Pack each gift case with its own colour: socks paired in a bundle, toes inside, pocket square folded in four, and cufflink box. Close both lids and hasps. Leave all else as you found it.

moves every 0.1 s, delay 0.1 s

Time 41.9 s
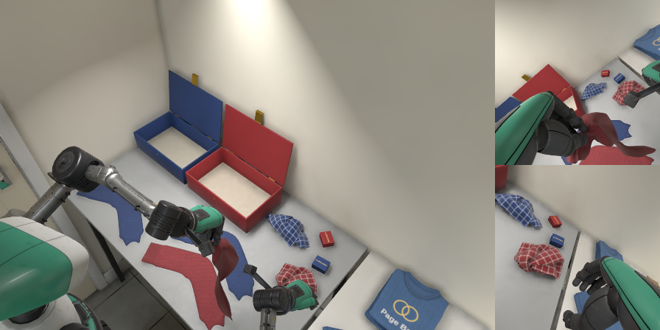C547 R529763363500600500579500561040t515519624i521574625m504574625r487574622l472577609e493720264 L476709380500600500436500423000t515463625i522448626m501450626r488453622l472451609e392676412

L496512496500499500500e500501501
L497512497e499501502
L497511498
L498512499
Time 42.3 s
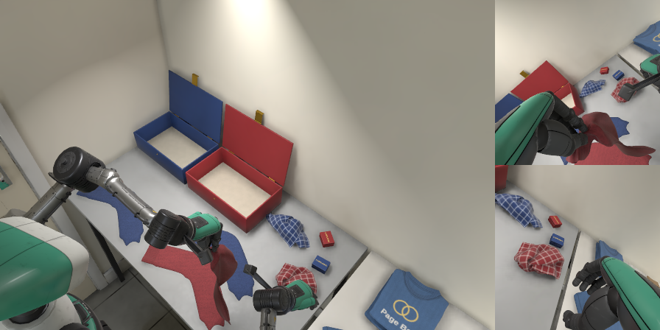C547 R529763363500600500579500561040t515519624i521574625m504574625r487574622l472577609e493720264 L475714379500600500437500422000t515463625i522448626m501450626r488453622l472451609e392677412

L498512500500499500500
L498511502
L497510503
L495510505
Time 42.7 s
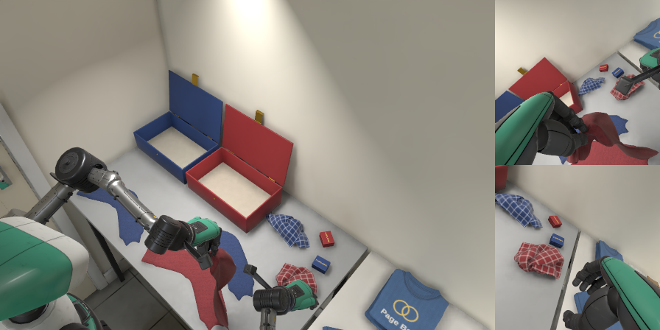C547 R529763363500600500579500561040t515519624i521574625m504574625r487574622l472577609e493720264 L474719379500600500438500422000t515463625i522448626m501450626r488453622l472451609e393679413

L493510505
L492510506499499500500
L492509507
L492509507
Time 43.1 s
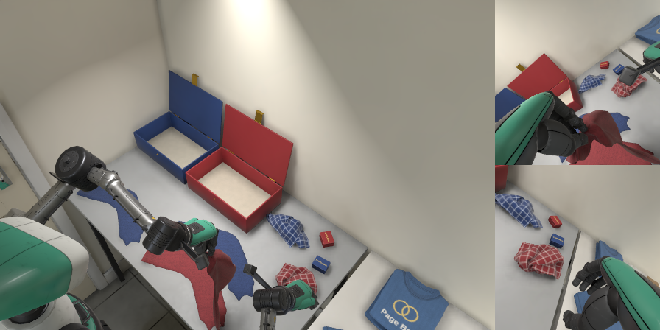C547 R529763363500600500579500561040t515519624i521574625m504574625r487574622l472577609e493720264 L471723381500600500439500421000t515463625i522448626m501450626r488453622l472451609e391681417

L492509507
L493510506
L493510507
L494510506500499501500e494502506
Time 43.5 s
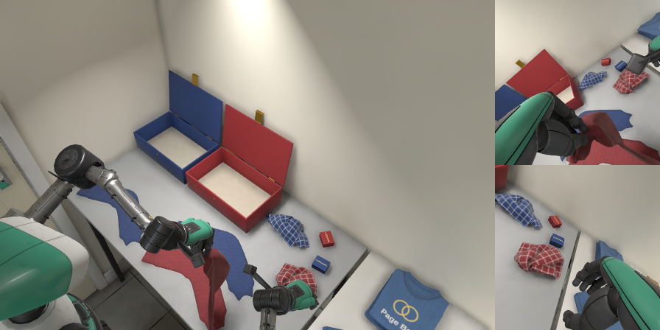C547 R529763363500600500579500561040t515519624i521574625m504574625r487574622l472577609e493720264 L468727384500600500439500421000t515463625i522448626m501450626r488453622l472451609e388683420

L494509506e495500504
L494509505
L494509505
L494509505
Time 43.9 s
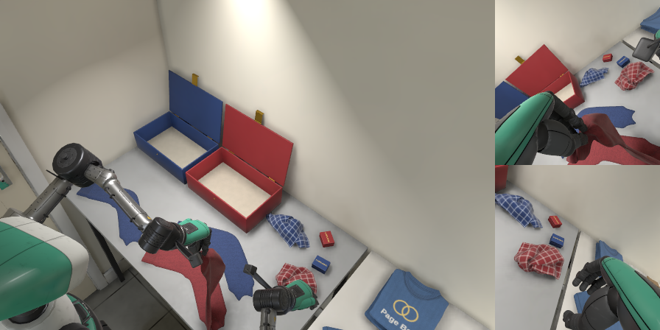C547 R529763363500600500579500561040t515519624i521574625m504574625r487574622l472577609e493719264 L466731386499600500439499420000t515463625i522448626m501450626r488453622l472451609e386683422

L494509505500499500500
L494509505
L494508505
L495508506
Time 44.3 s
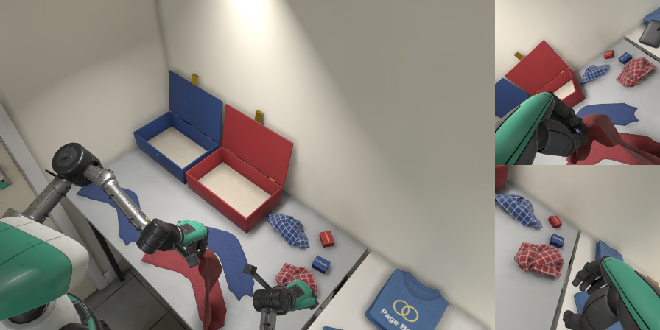C547 R529763363500600500579500561040t515519624i521574625m504574625r487574622l472577609e493719264 L464735388499600500440499420000t515463625i522448626m501450626r488453622l472451609e384685424

L495508505
L495508505
L495507505500499500500
L495507505
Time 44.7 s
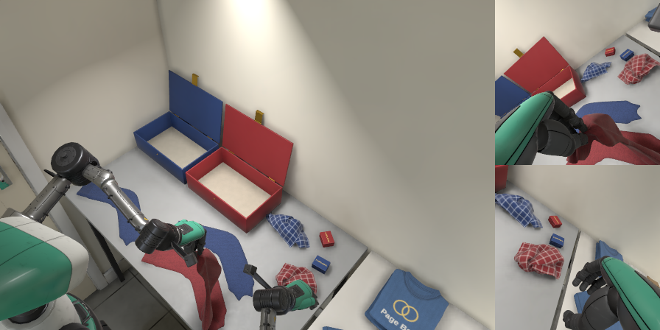C547 R529763363500600500579500561040t515519624i521574625m504574625r487574622l472577609e493719264 L462738390499600500440499420000t515463625i522448626m501450626r488453622l472451609e382687427

L495507504
L495507504
L496506504
L496506504
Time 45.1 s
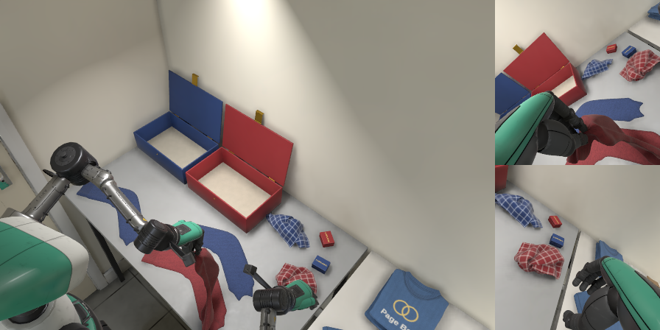C547 R529763363500600500579500561040t515519624i521574625m504574625r487574622l472577609e493719264 L460741392499600500441499419000t515463625i522448626m501450626r488453622l472451609e380688428

L496505504500499500500
L496505504
L496505504
L497505503
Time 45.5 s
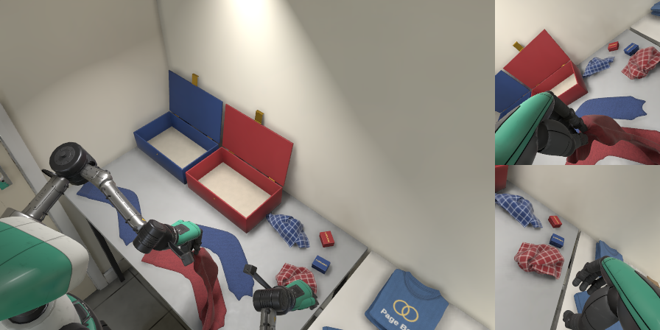C547 R529763363500600500579500561040t515519624i521574625m504574625r487574622l472577609e493719264 L458743394499600500441499419000t515463625i522448626m501450626r488453622l472451609e379689429

L497505503
L497504503
L497503503
L498503502
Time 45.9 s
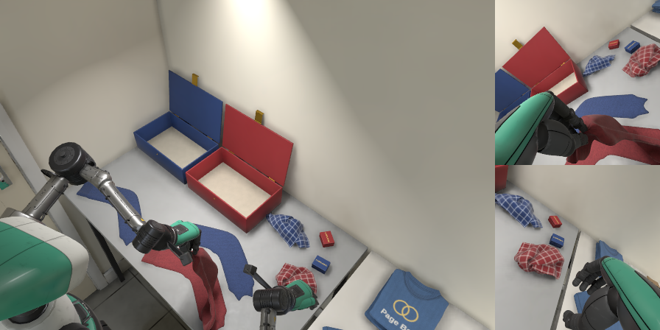C547 R529763363500600500579500561040t515519624i521574625m504574625r487574622l472577609e493719264 L457745395499600500441499419000t515463625i522448626m501450626r488453622l472451609e378691431

L498503502
Le498496500
hold
hold
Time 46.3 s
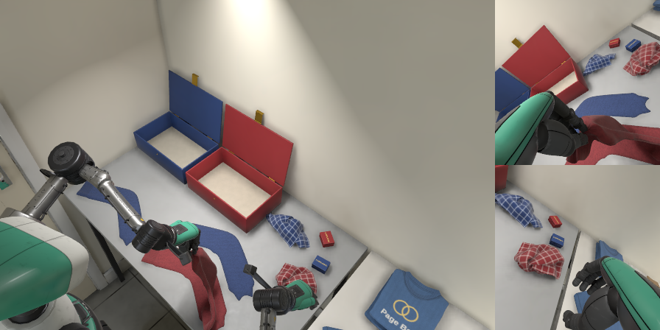C547 R529763363500600500579500561040t515519624i521574625m504574625r487574622l472577609e493719264 L456746396499600500441499419000t515463625i522448626m501450626r488453622l472451609e377691431

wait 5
L500500499
hold
hold
hold
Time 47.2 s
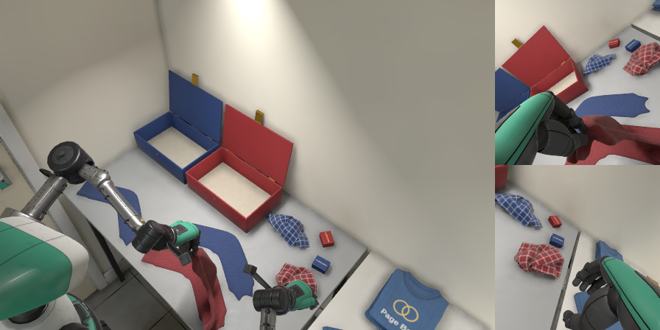C547 R529763363500600500579500561040t515519624i521574625m504574625r487574622l472577609e493719264 L457747396499600500441499419000t515463625i522448626m501450626r488453622l472451609e377690431

L499501502500499499500
L498502504
L496503506
L496504506
L495505507
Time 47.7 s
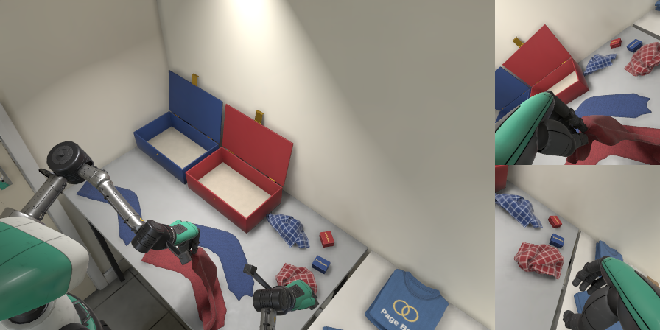C547 R529763363500600500579500561040t515519624i521574625m504574625r487574622l472577609e493719264 L456747397500600500442500418000t515463625i522448626m501450626r488453622l472451609e376690432

L495505507
L494505507500499500500
L494505508
L493506509
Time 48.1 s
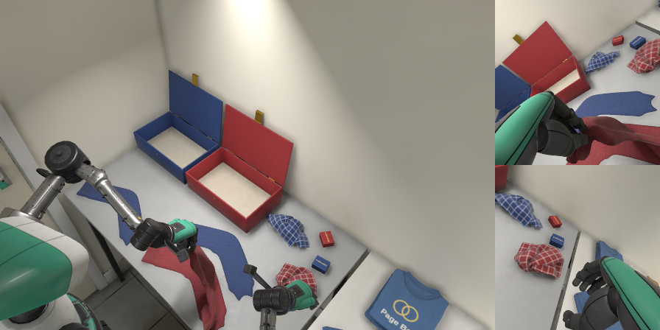C547 R529763363500600500579500561040t515519624i521574625m504574625r487574622l472577609e493719264 L454750400500600500442500418000t515463625i522448626m501450626r488453622l472451609e373692433

L493507509
L492508509501499500500
L492508509
L492508510
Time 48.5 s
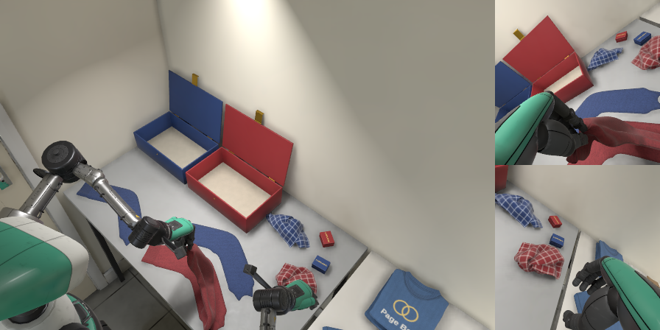C547 R529763363500600500579500561040t515519624i521574625m504574625r487574622l472577609e493719264 L451752403500600500443500418000t515463625i522448626m501450626r488453622l472451609e369693435

L492509510
L491509510500499500500
L491509510
L491510510
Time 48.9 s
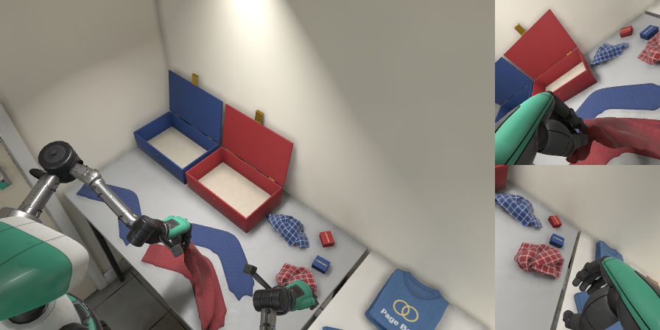C547 R529763363500600500579500561040t515519624i521574625m504574625r487574622l472577609e493719264 L448756407500600501444501417000t515463625i522448626m501450626r488453622l472451609e365695437

L490511510
L490511510500499500500e487502504
L490511509
L490510509
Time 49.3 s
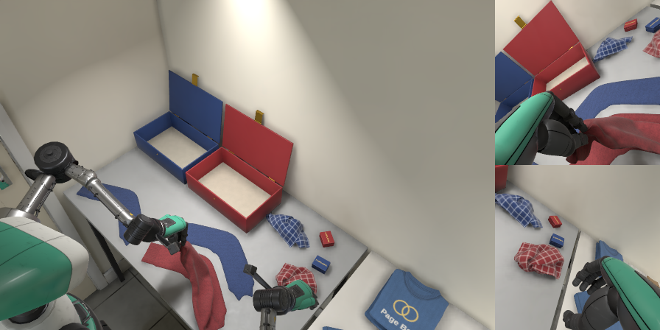C547 R529763363500600500579500561040t515519624i521574625m504574625r487574622l472577609e493720264 L444761412500600500445500417000t515463625i522448626m501450626r488453622l472451609e360697439

L489511509
L489512509
L489512509500499500500
L488512508
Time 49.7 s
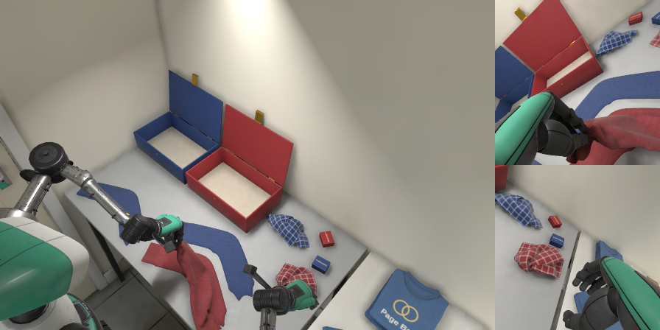C547 R529763363500600500579500561040t515519624i521574625m504574625r487574622l472577609e493720264 L440765415500600500445501417000t515463625i522448626m501450626r488453622l472451609e355700440

L488513508
L488513508
L488512507
L488513506500499500500
